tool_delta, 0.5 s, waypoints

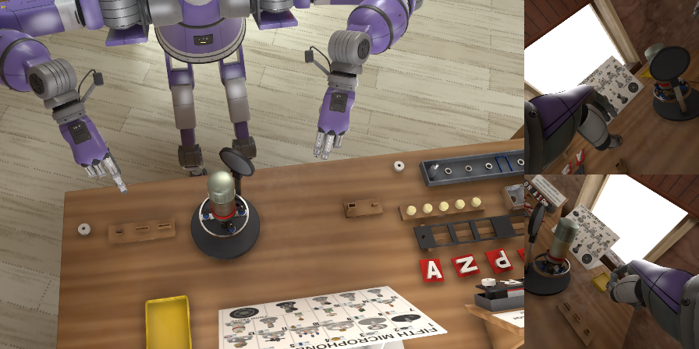R -312 904 474, 10 98 -18, 48 -21 -85, 0, tips 33 78 95, 29 110 122, 5 40 64, -10 38 59. L 161 904 550, -4 98 -20, 18 21 96, 34, tips 15 -22 124, 24 -71 126, 6 -72 125, -10 -40 66. Base. Camera 1147, 2 89 46, 100 -3 0

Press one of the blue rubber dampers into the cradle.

done
